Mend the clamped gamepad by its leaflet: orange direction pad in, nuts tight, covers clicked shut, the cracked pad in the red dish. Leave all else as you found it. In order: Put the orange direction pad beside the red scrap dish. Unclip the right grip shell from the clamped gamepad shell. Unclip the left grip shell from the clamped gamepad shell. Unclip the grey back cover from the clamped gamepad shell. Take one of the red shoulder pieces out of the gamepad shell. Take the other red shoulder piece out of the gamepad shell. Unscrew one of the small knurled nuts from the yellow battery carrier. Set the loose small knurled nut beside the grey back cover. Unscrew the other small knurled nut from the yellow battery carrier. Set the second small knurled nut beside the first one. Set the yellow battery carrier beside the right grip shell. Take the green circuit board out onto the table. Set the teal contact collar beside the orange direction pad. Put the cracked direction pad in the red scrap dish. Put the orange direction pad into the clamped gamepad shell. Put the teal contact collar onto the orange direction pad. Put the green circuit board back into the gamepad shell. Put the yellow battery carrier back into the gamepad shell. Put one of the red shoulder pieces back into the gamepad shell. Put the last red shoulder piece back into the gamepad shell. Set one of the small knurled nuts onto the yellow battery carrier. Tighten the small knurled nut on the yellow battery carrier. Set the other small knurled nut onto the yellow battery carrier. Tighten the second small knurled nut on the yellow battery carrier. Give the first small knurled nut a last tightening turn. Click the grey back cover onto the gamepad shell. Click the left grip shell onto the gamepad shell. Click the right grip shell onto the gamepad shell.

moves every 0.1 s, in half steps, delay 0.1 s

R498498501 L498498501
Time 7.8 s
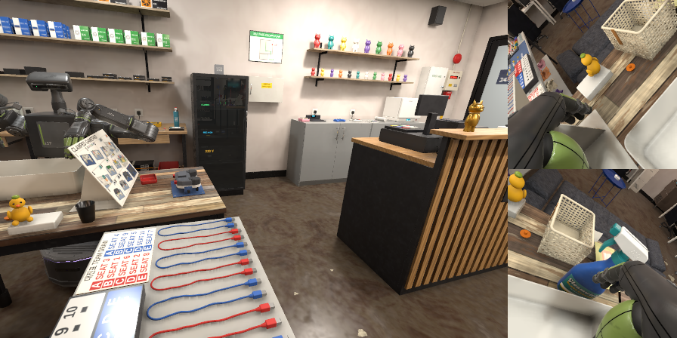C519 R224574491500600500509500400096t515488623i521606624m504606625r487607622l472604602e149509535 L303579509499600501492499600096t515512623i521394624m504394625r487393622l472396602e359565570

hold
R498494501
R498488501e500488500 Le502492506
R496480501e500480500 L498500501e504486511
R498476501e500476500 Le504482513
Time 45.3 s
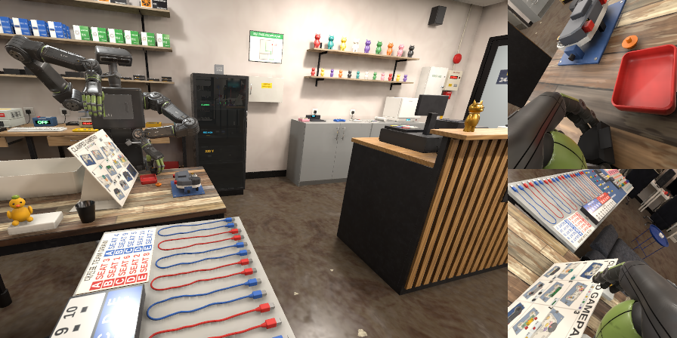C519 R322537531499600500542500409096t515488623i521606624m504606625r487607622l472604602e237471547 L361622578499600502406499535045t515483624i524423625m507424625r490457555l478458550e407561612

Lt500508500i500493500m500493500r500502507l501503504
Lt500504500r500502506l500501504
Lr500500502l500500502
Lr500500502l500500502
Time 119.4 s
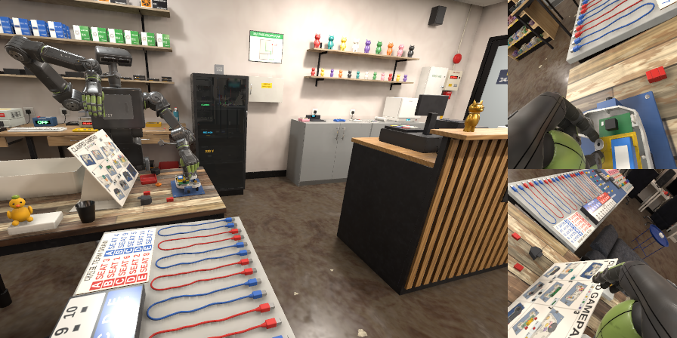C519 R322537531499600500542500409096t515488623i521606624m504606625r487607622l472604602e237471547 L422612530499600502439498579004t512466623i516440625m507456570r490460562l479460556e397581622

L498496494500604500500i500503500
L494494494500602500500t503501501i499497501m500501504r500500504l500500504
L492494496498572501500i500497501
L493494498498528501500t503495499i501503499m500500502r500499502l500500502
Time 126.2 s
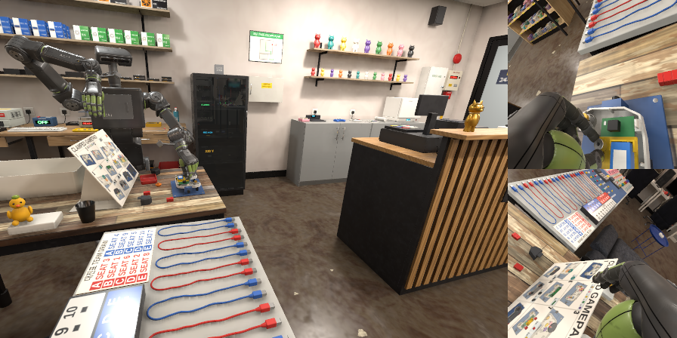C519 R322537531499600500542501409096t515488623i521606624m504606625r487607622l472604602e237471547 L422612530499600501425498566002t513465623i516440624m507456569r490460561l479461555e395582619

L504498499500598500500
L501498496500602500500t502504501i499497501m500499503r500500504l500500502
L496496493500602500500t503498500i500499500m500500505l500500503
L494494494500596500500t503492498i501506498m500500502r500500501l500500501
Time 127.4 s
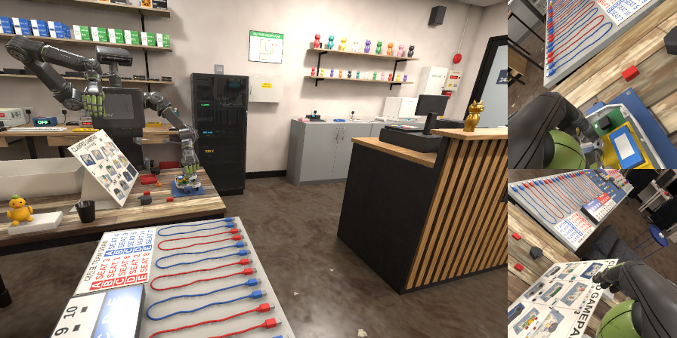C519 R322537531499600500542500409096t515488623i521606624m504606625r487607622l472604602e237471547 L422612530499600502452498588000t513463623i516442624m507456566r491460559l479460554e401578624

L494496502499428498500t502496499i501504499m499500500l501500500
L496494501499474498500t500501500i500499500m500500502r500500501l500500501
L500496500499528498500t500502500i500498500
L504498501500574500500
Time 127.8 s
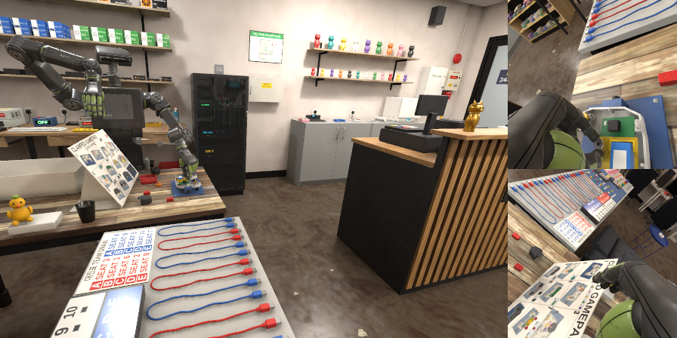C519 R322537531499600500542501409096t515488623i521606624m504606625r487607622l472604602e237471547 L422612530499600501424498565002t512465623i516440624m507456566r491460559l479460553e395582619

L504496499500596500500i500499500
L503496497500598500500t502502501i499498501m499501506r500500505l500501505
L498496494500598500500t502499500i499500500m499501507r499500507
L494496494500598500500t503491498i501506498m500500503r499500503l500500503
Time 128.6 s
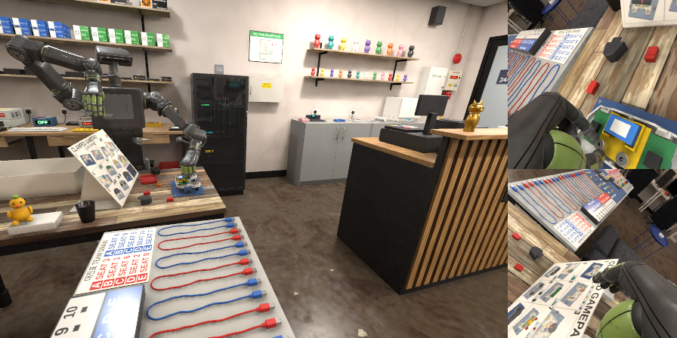C519 R322537531499600500542501409096t515488623i521606624m504606625r487607622l472604602e237471547 L422612529500600501521499598000t514465624i516442624m506457570r490460562l479460556e405571620

L493496504499410498500t503486495l500500498
L493496504498400501500t504487496m500500497r500499497l500500498
L492496503498396501500i502509497m500500497r500499497l500499498
L494496502497392499500m500500497l500499498
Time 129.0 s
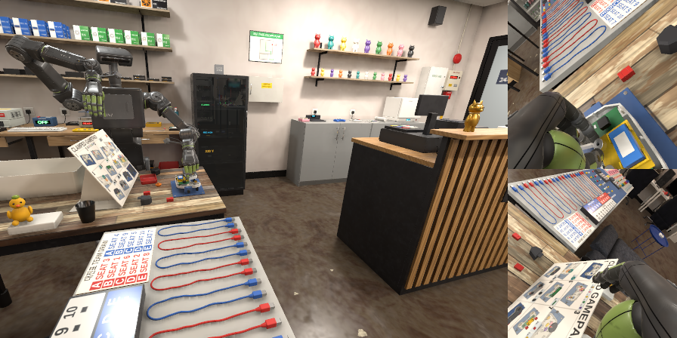C519 R322537531499600500542500409096t515488623i521606624m504606625r487607622l472604602e237471547 L422612530499600502457498590000t513463623i516442624m507457566r490459559l479460553e403576625

L494494502497416499500t503494498i501505498m500500499r500500499l500500499
L496494501499460498500t500500499i499500500m500500502r500501502l500501501
L498496501499512498500t500502500i499498500m500500502
L503496501500562500500t500502500m500500502
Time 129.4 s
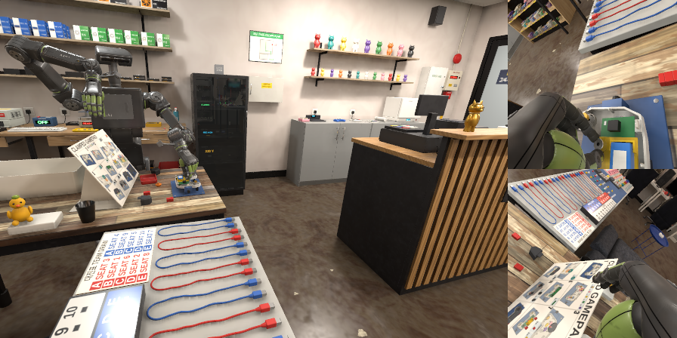C519 R322537531499600500542501409096t515488623i521606624m504606625r487607622l472604602e237471547 L422612530499600501422498563001t512465623i516441624m507457565r490459558l478460553e396581619

L504496501500592500500
L503496497500598500500
L500496494500598500500t503500501i500497501m500500508r500500507l501501506
L496496493500598500500t503495499i500503499m500500506r500500505l501501505
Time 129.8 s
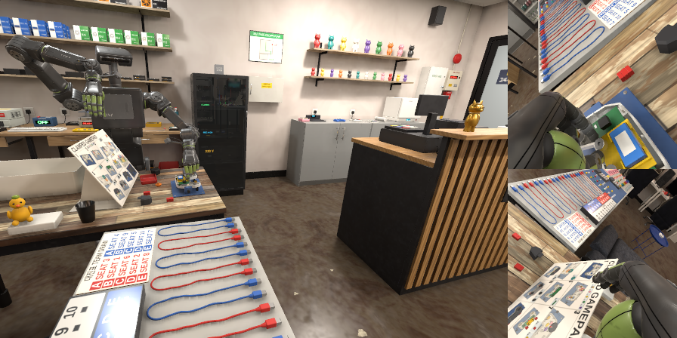C519 R322537532499600500542500409096t515488623i521606624m504606625r487607622l472604602e237471547 L422612529499600502477498597003t512466623i516439624m507457567r490460559l478460554e403576625

L492494496498582501500t502501501i500500501m499500506r500500506l501501505
L491496499498544501500t501502501l500500502
L494496500497498499500i500500502e493510498
L495498504499450498500t501496499i500499500r499500500e480536515
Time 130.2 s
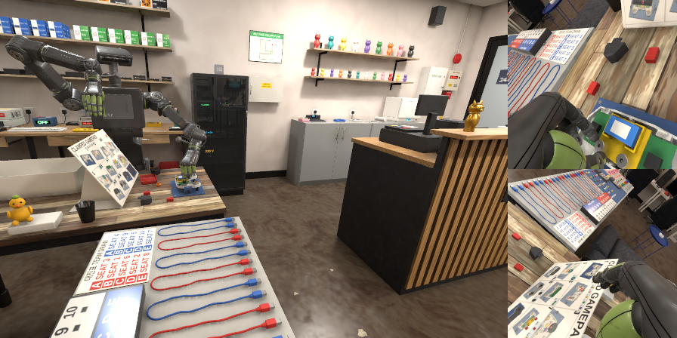C519 R322537531499600500542501409096t515488623i521606624m504606625r487607622l472604602e237471547 L422611528500600501522499598005t514468625i516440625m506457574r490460566l479461559e405570621

L496498506500416500500t501490497i500504498m500499498r500500498l500499498
L497498505500400500500t500499500i499500500m500499501r499500500l501500500
L497496503498396501500t502498500i500501500m500500501
L497496503497394499500t502493498i501507498m500500499r500500499l500500499
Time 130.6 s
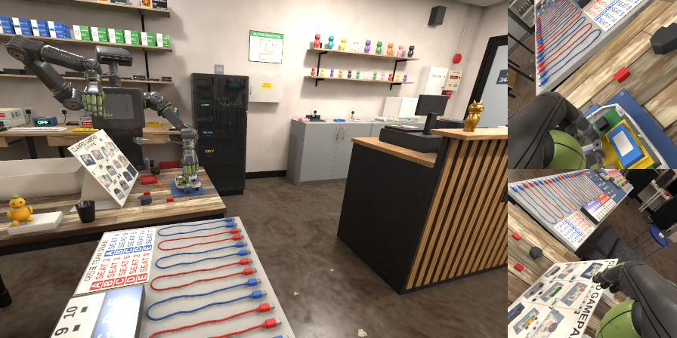C519 R322537531499600500542500409096t515488623i521606624m504606625r487607622l472604602e237471547 L422612530499600502462498592004t514466624i516439625m506456574r490460565l479461559e401578624

L499496503499406498500t501494498i501506498
L499496504499446498500t500499500i500501500m500500499r500500499l500500499
Lt499502500i499498500m500500501r500500501l500500501
L501496504t500504500i500496500r500500501
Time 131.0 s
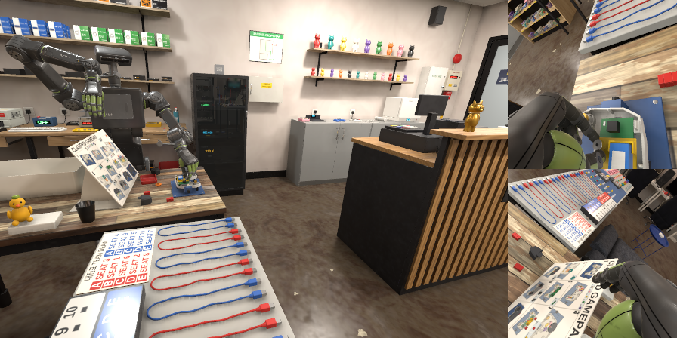C519 R322537531499600500542501409096t515488623i521606624m504606625r487607622l472604602e237471547 L421612530499600501421498561003t514466624i516440625m506456573r490460565l479461558e394582618

Li500497500
Lt500503500
hold
L498498501502514499500t501502500i499499500
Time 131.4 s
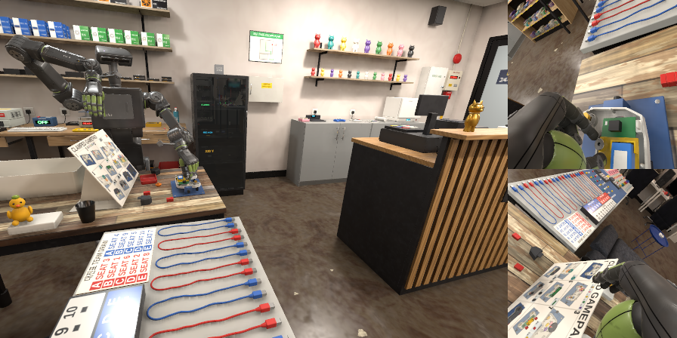C519 R322537531499600500542500409096t515488623i521606624m504606625r487607622l472604602e237471547 L422612530499600501421499561008t514469624i516437625m506456574r490460565l478461559e394582619

L500498500502552499500
L504498499502586499500i499499500r500500501
L504498499500600500500
L501498497501604502500t500500501
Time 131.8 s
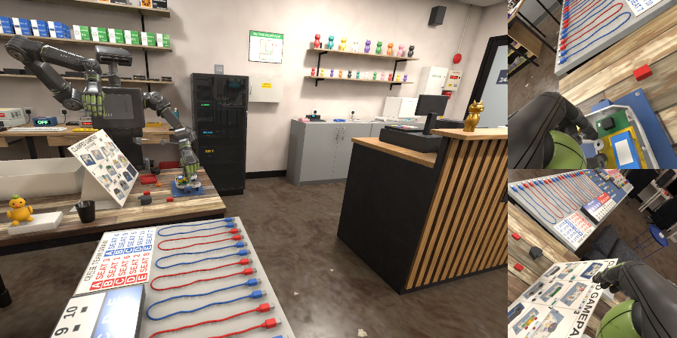C519 R322537531499600500542500409096t515488623i521606624m504606625r487607622l472604602e237471547 L422612530500600503454498589010t515471624i515436625m506456574r490460566l478461559e398580623

L496496495499604503500t501495499i501504499r500500499
L494494494498590501500t501490498i502509498m500500497r500500497l501500497
L492494496498550501500t501485496i502513496
L493496498498504501500t501488496i502511496m500500497r500500497
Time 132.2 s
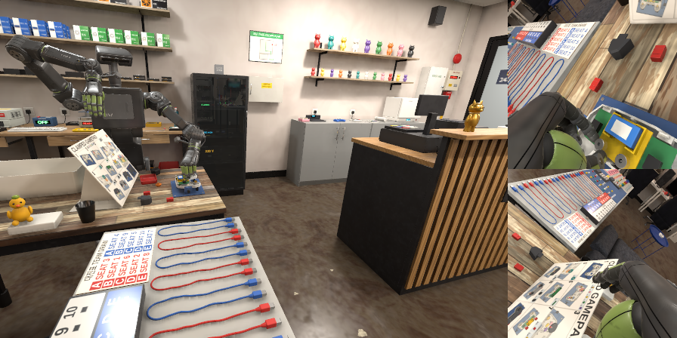C519 R322537531499600500542500409096t515488623i521606624m504606625r487607622l472604602e237471547 L422612528500600502520498598003t516467623i516442624m506456572r490460564l479461558e404572621

L494496502498454501500t501487496i501509497m500500497r500500497l501499498
L495496504500418500500t502487496m500500497l501499498e486534528
L493496504500402500500t503488496i501509497m500500497r500500497l500500498
L493498504499396498500t504488496i502511496m500500497r500500497l500500498
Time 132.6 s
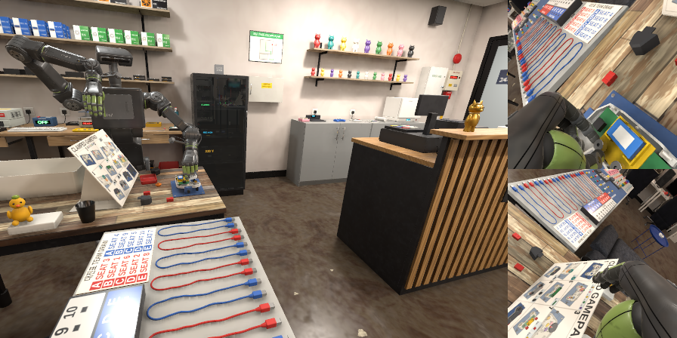C519 R322537531499600500542500409096t515488623i521606624m504606625r487607622l472604602e237471547 L422612529499600502482498598001t513465623i516442624m506456569r490460561l479460555e403575624

L494498502499394498500m500500497l500500498
L494496502497404499500t503492498i501508498m500500498
L494496502497442499500t501498499i500502499m500500501r500500501l500500501
L499496503499490498500t500501500i500499500m500500502
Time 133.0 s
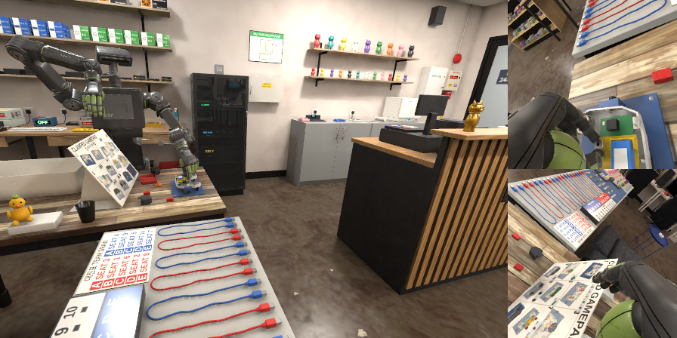C519 R322537531499600500542500409096t515488623i521606624m504606625r487607622l472604602e237471547 L422612530498600502423498564001t514464623i516441624m506456566r490460559l479460553e396582620

L503498501502544499500t500502500i500498500
L504498499500584500500i500499500
L504496499500600500500
L501496497498600501500t501502501i499497501m500501507r500499506l500501506
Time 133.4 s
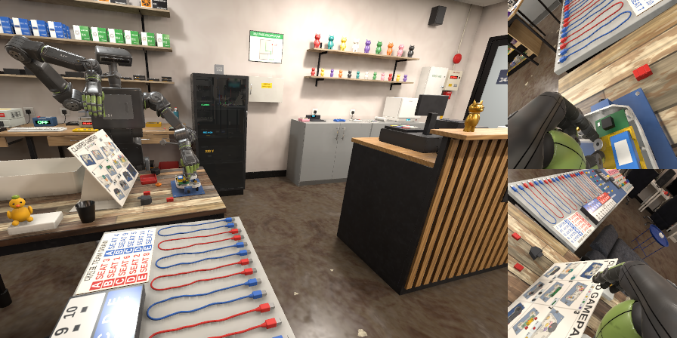C519 R322537531499600500542500409096t515488623i521606624m504606625r487607622l472604602e237471547 L422612530499600502454497589004t514466623i516439624m506456568r490460560l478460554e399580623

L496494495498600501500t502496499i500503499m500501505r500499505l501501505
L494494494498592501500t502490497i501509497m500500501r500499501l501500501
L494494496498556501500t501500501i500502501m500500502r500500502l500500501
L493496498498512501500t501498500i500500501m500500502r500500501
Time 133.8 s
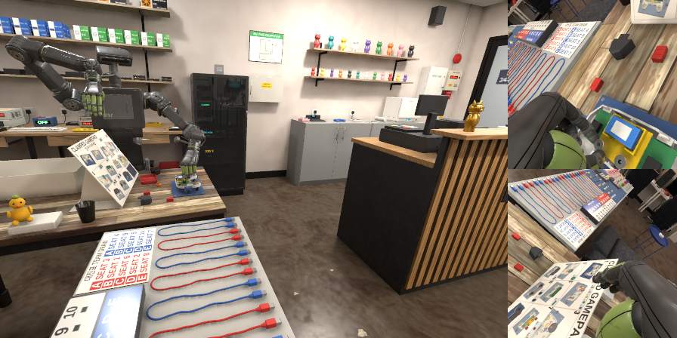C519 R322537531499600500542500409096t515488623i521606624m504606625r487607622l472604602e237471547 L422612529500600501520499598002t515466623i516442624m506456571r490459564l479461558e404572621

L494496502499462498500t502492498i501504499m500500499r500500499l500500499
L497498505499424498500t501499500i500499500m500500501r500500501l500500501
L496498506500404500500
L495498504500398500500i499498501
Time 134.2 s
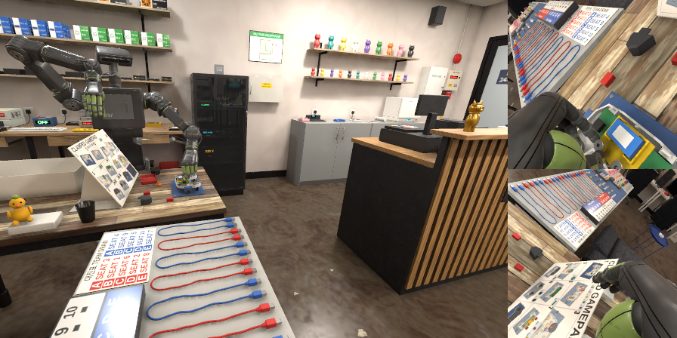C519 R322537531499600500542500409096t515488623i521606624m504606625r487607622l472604602e237471547 L422612529500600502486498599003t514466624i516441625m506457573r490460565l479461558e404574624

L495500504499396498500
L497498503499398498500t501504500i499495500
L499496504499434498500t500504500
L502496506499480498500i499496500
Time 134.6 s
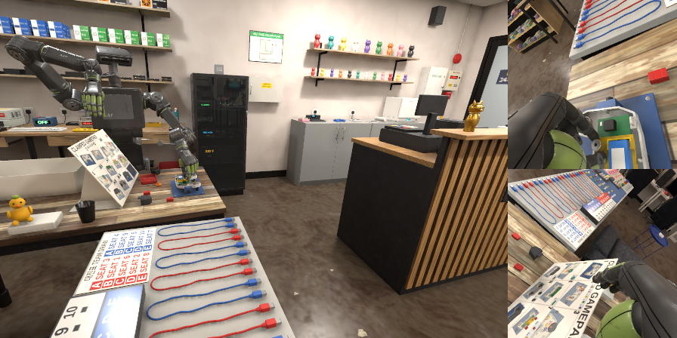C519 R322537531499600500542501409096t515488623i521606624m504606625r487607622l472604602e237471547 L421612529498600502424498565007t515469624i515437625m506457574r490460566l478461560e397580620

L506498504499534498500i500499500
L505498503500578500500
L504496499500598500500
L503496497500602500500i500501500
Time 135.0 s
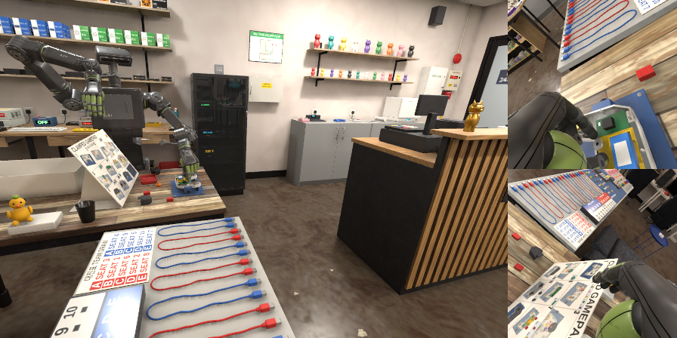C519 R322537531499600500542500409096t515488623i521606624m504606625r487607622l472604602e237471547 L422612530499600502450498587009t516470624i515435625m506457574r490460566l478461560e400579623

L498496494500600500500t500496499i501505499m500500499r500500499l501500499
L496494493498596501500t500490498i501510498m500500497r500500497l501500497e508470468
L494494496498564501500t501487496i502512496
Lt501487496i502511496m500500497r500500497l501500497
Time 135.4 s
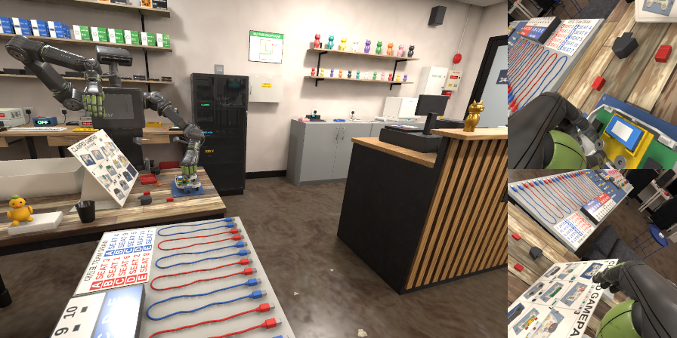C519 R322537531499600500542500409096t515488623i521606624m504606625r487607622l472604602e237471547 L422612528500600501518499598003t515467623i516442624m507457572r490460564l479461558e405572622

L494496502500472500500t502489497m500500497r500500497l501500497
L495496504500428500500t502488496m500500497
L494496506499406498500t503488496i501509497m500500497r500500497l500500498
L493498504497400499500t504488497m500500497r499500497l500500498
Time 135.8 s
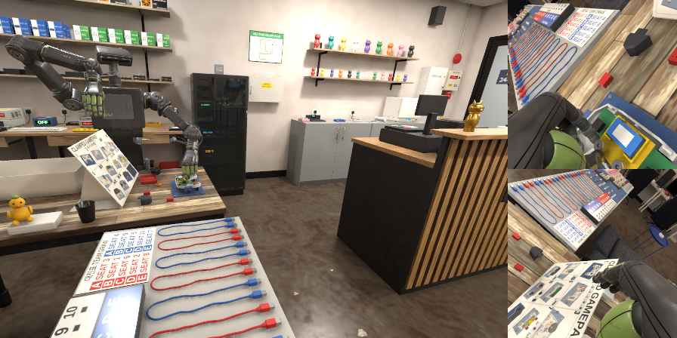C519 R322537531499600500542501409096t515488623i521606624m504606625r487607622l472604602e237471547 L422612529499600502489498599000t513464623i516442624m507457569r491460561l480461555e404573623

L492498503497396499500t505489497i502511496m500500497l500500498
L494496502499396498500t505490498i502510497r500500498
L494496502499424498500t502496499i501505499m500500499r500499500
L496496501t500501500i499500500m500500502r500500501l500500501
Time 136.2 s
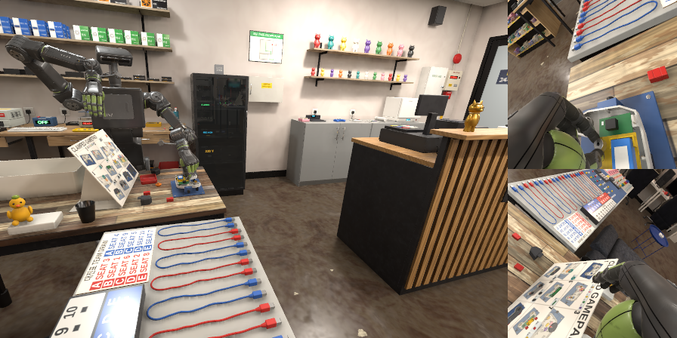C519 R322537531499600500542500409096t515488623i521606624m504606625r487607622l472604602e237471547 L422612530499600502426498567000t513464623i516441624m507456566r490460558l479461553e398580621

L501498502499524498500t500502500i500498500
L503498501500572500500t500502499r500500501
L504498501500594500500
L503496497500598500500t501502501i499497501m500500503r500500502l501500502
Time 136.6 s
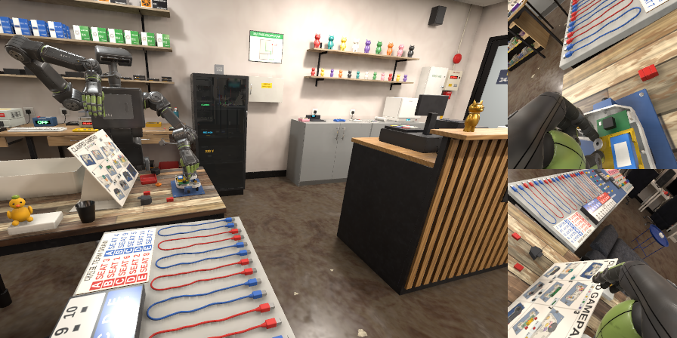C519 R322537531499600500542500409096t515488623i521606624m504606625r487607622l472604602e237471547 L422612530499600502447498585004t513466623i516439625m507456568r490460560l479461554e399579623

L498496494500598500500t502499501i499501500m499500506r500500506l500500506
L496494493498596501500t503493499i500507498m500500503r500499504l500500503
L494494496498574501500t502500501i500502500m500500504r500500504l500500504
L493494498498536501500t501497500i500502500m500500501r500500501l500500501
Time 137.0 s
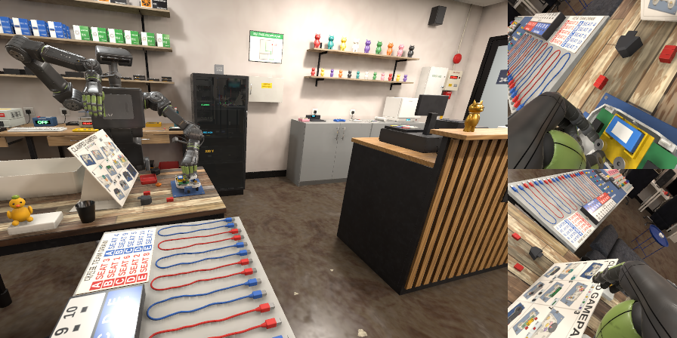C519 R322537531499600500542500409096t515488623i521606624m504606625r487607622l472604602e237471547 L422612529500600501514499599002t515466624i516441624m506457572r490460564l479461558e405572623

L494496500500488500500t501491497i501506498m500500499r500500499l500500499e492512503
L495498504500440500500t502485495i502512496m500500497r500500497l501500497e481538519
L496498506500412500500t501500500i500498501m500500501r500500501l500500501
L495496504499400498500i499497502
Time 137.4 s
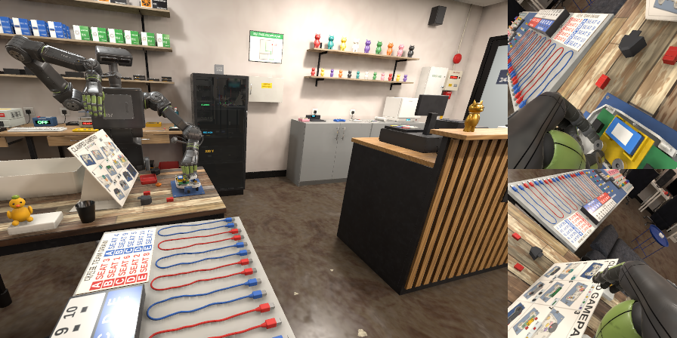C519 R322537531499600500542501409096t515488623i521606624m504606625r487607622l472604602e237471547 L422612529499600502495498600000t513465623i516442624m507457571r491460563l479461557e404574623

L495498504499396498500i499497501l500500502
L495498504499394498500t503501501
L497496503499414498500t502505501i500496500
L499496504499456498500t500505500i499495499
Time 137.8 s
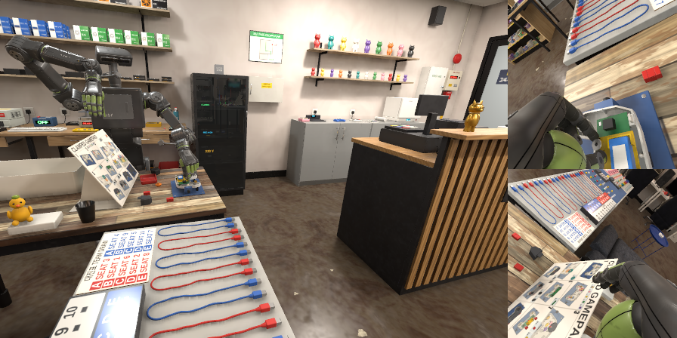C519 R322537531499600500542500409096t515488623i521606624m504606625r487607622l472604602e237471547 L421612530498600502429497570005t516467625i515438626m507457574r490460566l479461559e397581621

L501496504
Li500499500
hold
hold
